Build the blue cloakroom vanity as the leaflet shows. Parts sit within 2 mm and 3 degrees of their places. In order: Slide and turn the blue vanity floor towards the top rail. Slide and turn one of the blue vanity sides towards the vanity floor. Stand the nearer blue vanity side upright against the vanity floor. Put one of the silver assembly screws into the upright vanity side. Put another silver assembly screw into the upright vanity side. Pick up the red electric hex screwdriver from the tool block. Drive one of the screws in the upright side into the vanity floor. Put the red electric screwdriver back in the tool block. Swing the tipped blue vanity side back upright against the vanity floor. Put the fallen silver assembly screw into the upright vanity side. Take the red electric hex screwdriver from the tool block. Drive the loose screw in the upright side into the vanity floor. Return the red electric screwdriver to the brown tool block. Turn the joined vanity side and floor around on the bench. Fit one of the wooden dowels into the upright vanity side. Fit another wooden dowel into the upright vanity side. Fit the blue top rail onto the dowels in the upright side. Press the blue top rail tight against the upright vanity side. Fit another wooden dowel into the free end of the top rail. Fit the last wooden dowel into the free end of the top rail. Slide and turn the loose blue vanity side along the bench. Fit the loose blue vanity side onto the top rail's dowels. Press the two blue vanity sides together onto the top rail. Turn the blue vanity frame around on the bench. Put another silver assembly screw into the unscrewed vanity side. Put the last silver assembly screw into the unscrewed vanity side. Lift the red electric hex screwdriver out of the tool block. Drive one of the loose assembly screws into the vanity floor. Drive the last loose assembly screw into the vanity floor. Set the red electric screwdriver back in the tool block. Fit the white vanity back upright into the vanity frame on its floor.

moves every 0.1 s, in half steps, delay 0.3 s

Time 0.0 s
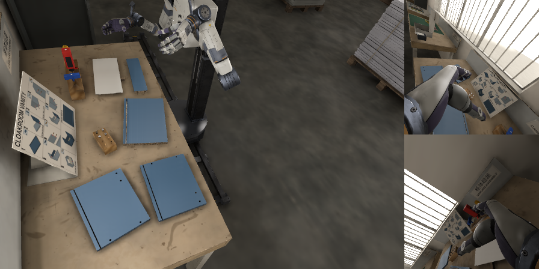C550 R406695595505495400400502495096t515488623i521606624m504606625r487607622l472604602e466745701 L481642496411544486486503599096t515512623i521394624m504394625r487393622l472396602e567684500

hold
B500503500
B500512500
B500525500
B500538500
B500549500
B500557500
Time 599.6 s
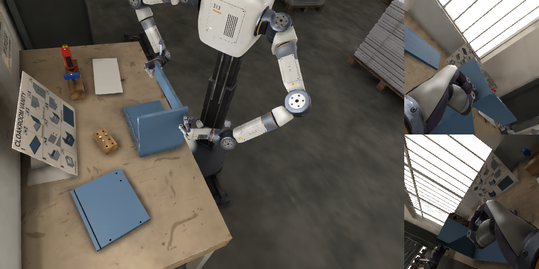C550 R475702517540486409408500460000t517540605i519554606m507544569r490542560l478540555e442649602 L514697436434494575575499566000t521457581i520459622m506456575r490460566l477461560e623649427

R482508521505492504500r500500502l500500502 Li499494502
R481512507510484508500m500500501r500500502
R482518490515476512500
R483522477517472515500r500499501 Li500498501
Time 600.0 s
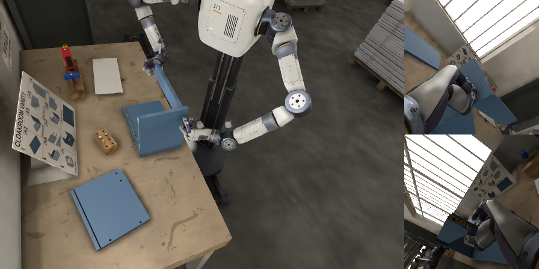C550 R473703521542487410409499458010t517529607i517565608m506543574r490541564l478539559e441646603 L514697435434494575575499566000t521456580i518454624m506456575r490460566l477461560e623648427

R483524470520470516500
R482524469521470518500
R482524464521470518500 Li499499500
R481524460520472520500
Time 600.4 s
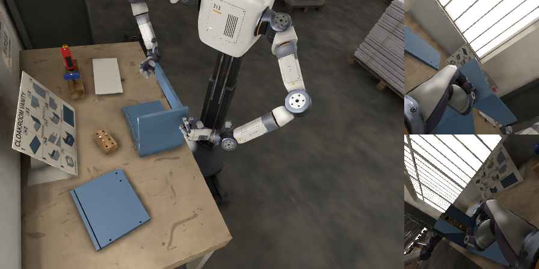C550 R470708518558501418418497442010t517529606i517565608m506543574r490540566l478539560e438641601 L514697435434494575575499566000t521456580i518453624m506456575r490460566l477461560e623648427

R477524453521474522500
R477524448522478524500
R474524441523480525500
R474524433524484527500 Li500498501
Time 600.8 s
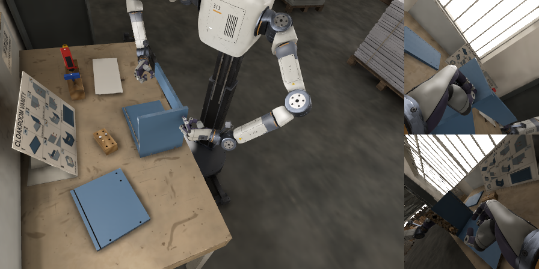C550 R467713510571521433432496427010t517529606i517565608m506543574r490540566l479539560e435638598 L514697436434494575575499566000t521456580i518454624m506456575r490460566l477461560e623648427

R471524424525488529500
R469524413525492532500
R464524407525496532500
R462524403523500533500
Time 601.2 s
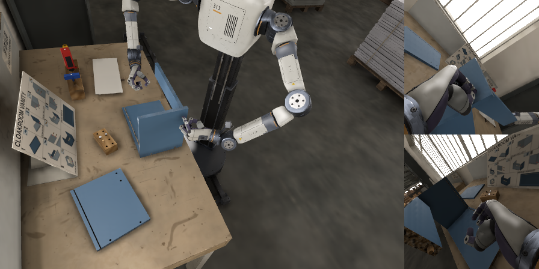C550 R461719498573544447442498419010t517529606i517565608m506543574r490540566l479539560e433638594 L514697435434494575575499566000t521456580i518453624m506456575r490460566l477461560e623648427

R460524400523504533500
R459524398524506534500
R457522399525508532500
R457524402523510533500
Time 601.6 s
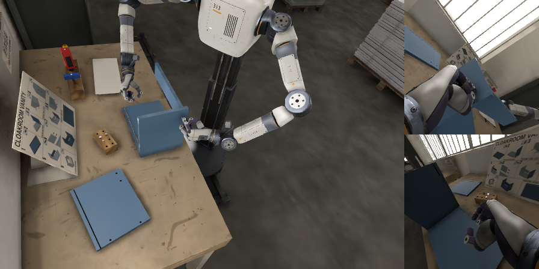C550 R453725479561566457443499418010t517529606i517565608m506543574r490540566l479539560e432645585 L514697435434494575575499566000t521456580i518453624m506456575r490460566l477461560e623648427

R456524407523512533500
R455524410523514533500
R455520415523514533500
R456522416523514533500
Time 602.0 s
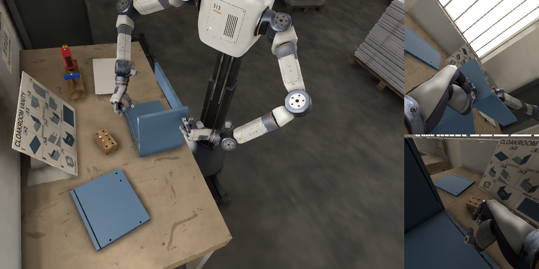C550 R444731460542584467439499421010t517529606i517565608m506543574r490540566l479539560e434656570 L514697435434494575575499566000t521456580i518453624m506456575r490460566l477461560e623648427

R457520421523514533500
R458518427521514534500
R457516432520514535500
R459516439519514533500
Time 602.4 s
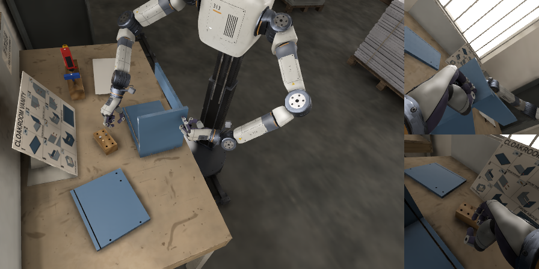C550 R434735443520595478432498427010t517529606i517565608m506543574r490540566l479539560e439664551 L514697435434494575575499566000t521456580i518453624m506456575r490460566l477461560e623648427

R468512449516512525500
R476508463513510520500
R485504481
R494502494502502506500
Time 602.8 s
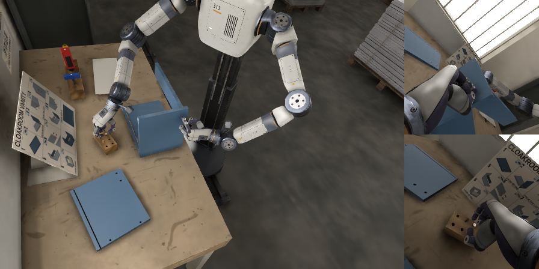C550 R425738431499600491427493432010t517529606i517565608m506543574r490540566l479539560e446667532 L514697435434494575575499566000t521456580i518453624m506456575r490460566l477461560e623648427

hold
hold
hold
hold
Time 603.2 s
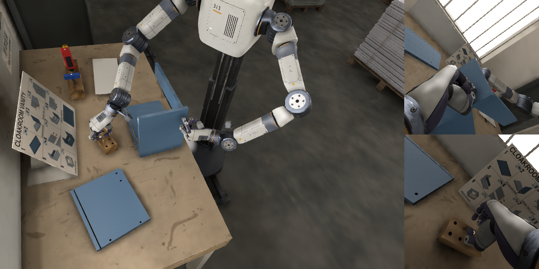C550 R423738429493600494425490434010t517529606i517565608m506543574r490540566l479539560e448667528 L514697435434494575575499566000t521456580i518453624m506456575r490460566l477461560e623648427

hold
R500502500
hold
hold
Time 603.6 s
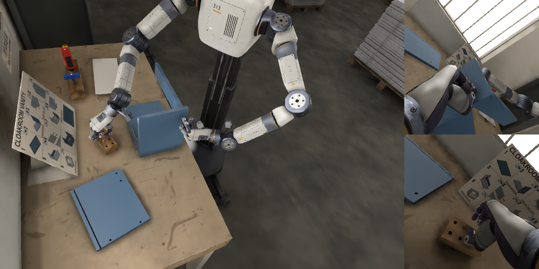C550 R423738429493600494425490434010t517529606i517565608m506543574r490540566l479539560e448667528 L514697435434494575575499566000t521456580i518453624m506456575r490460566l477461560e623648427

hold
R504518500
R506534498e511506491
R506540501e514508489
R500530500
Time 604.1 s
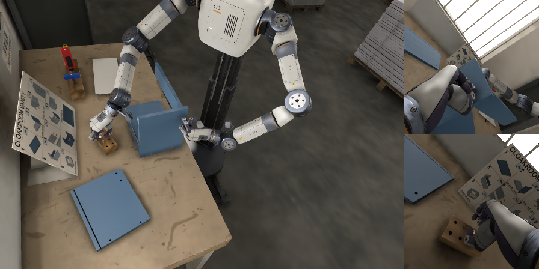C550 R423739429493600494425490434010t517529606i517565608m506543574r490540566l479539560e449667527 L514697435434494575575499566000t521456580i518453624m506456575r490460566l477461560e623648427

hold
R500506500 L500500500
hold
hold
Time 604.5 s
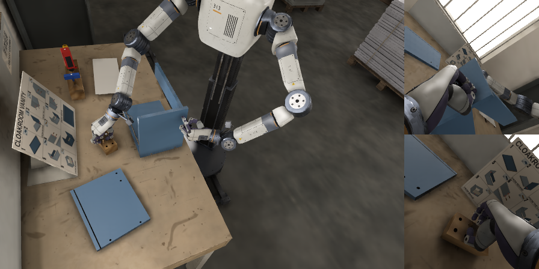C550 R424746429493600494425490434010t517529606i517565608m506543574r490540566l479539560e451669525 L514697435434494575575499566000t521456580i518453624m506456575r490460566l477461560e623648427

Rt500504501i500495500
hold
Ri501495500
Ri501495500
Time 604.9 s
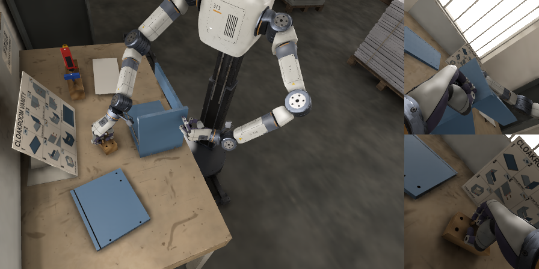C550 R424746429493600494425490434008t517530606i518564608m506543574r490540566l479539560e451669525 L514697435434494575575499566000t521456580i518453624m506456575r490460566l477461560e623648427

Rt501501500i501495500
Rt501498500i500499500
Rt501504497i501494496m500500499r500500499l500500499
Rt502515492i503485490m500500497r500500497l501500497
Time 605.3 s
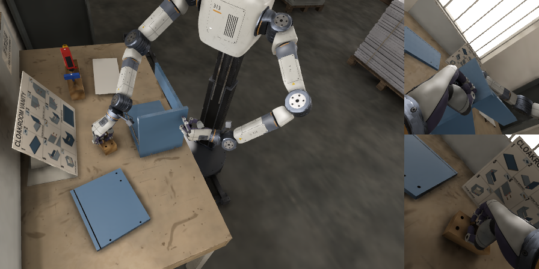C550 R424746429493600494425490434002t517534606i519559608m506543574r490540566l479539560e451669525 L514696435434494575575499566000t521456580i518453624m506456575r490460566l477461560e623648427

Rt503524484i505478482m500500497
Rt503524483i505478481m500500497r500500497l501501497
R500500500t504526482i506475480m500500497r500500497l501501497
Rt504526481m500500497
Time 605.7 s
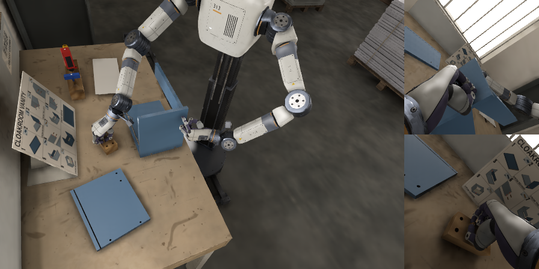C550 R424746429493600494425490434000t518537604i519556606m506544572r490540563l479539558e451669525 L514697435434494575575499566000t521456580i518453624m506456575r490460566l477461560e623648427

Ri506474479m500500497r500500497l500500498
Ri507474477m500500497l500500498
Rm500500497r500501497l500500498
hold
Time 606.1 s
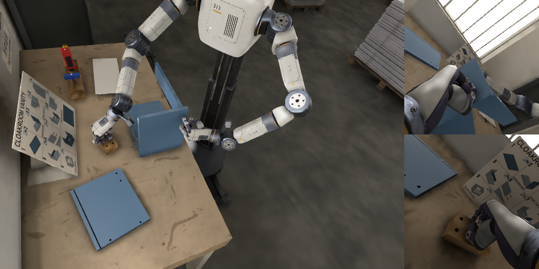C550 R424746429493600494425490434000t518538605i519556608m506544568r490540560l479540555e451669525 L514696435434494575575499566000t521456580i518453624m506456575r490460566l477461560e623648427

R500494500m500500497r500501498l500501498
R500484500
R499468498
R498456501m500501499r500502499l500501499
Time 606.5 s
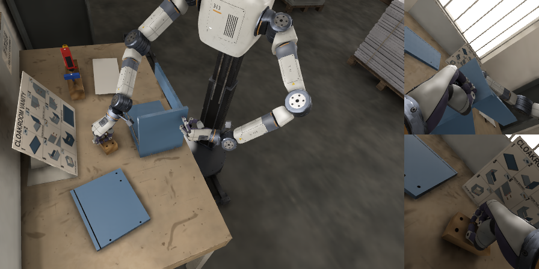C550 R424746429493600494425490434000t518538605i519556608m506544565r490541557l479540552e451669526 L514697435434494575575499566000t521456580i518453624m506456575r490460566l477461560e623648427

R499450503496498498500
R499452510492496495500
R501462523484492489500
R500472538476488484500
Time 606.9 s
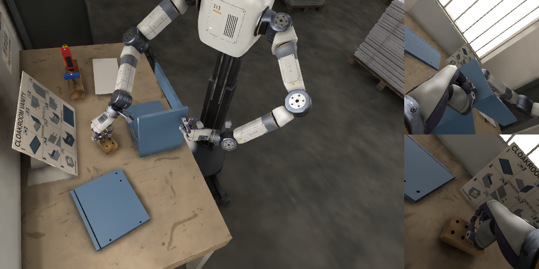C550 R424738429493599493426490434000t518538605i519556608m506544563r490543556l478541551e448667529 L514697435434494575575499566000t521456580i518453624m506456575r490460566l477461560e623648427

R499480548469486482500e462490593
R499480548468486480500
R501482547470484479500
R502482544470484479500
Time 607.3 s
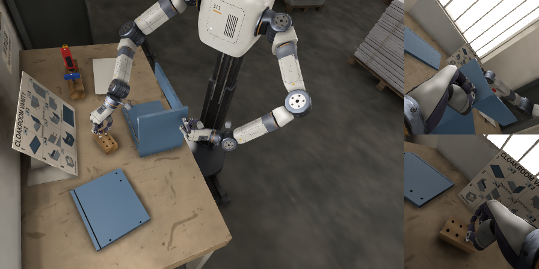C550 R424731435503597478429486431000t518538605i519556608m506545563r490543556l478542551e441665543 L514697435434494575575499566000t521456580i518453624m506456575r490460566l477461560e623648427

R499484543471484476500
R499484543473484472500
R497484544475486471500
R499482543476488470500
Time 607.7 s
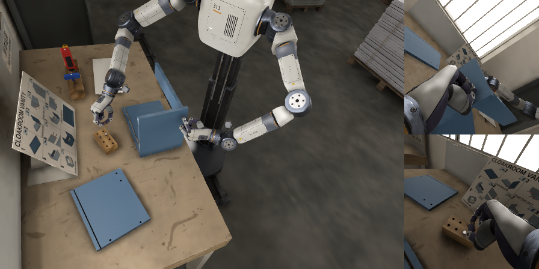C550 R425727443520589459435481427000t518538605i519556608m506545563r490543556l478542551e436662559 L514697435434494575575499566000t521456580i518453624m506456575r490460566l477461560e623648427

R500482545478490469500
R502482548481492467500
R509480556486496464500
R518476562488500463500
